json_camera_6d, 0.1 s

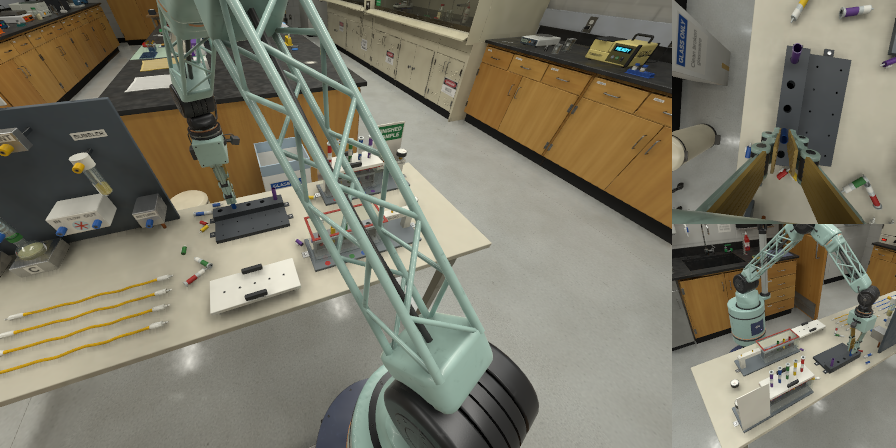R -386 -101 927, 0 70 71, 34 67 -66, 14. Base. Camera 682, 0 -70 -71
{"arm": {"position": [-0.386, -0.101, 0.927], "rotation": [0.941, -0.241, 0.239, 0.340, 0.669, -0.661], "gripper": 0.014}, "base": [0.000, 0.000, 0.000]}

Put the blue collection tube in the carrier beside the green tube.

{"arm": {"position": [-0.386, -0.105, 0.923], "rotation": [0.941, -0.241, 0.239, 0.339, 0.669, -0.661], "gripper": 0.005}, "base": [0.000, 0.000, 0.000]}
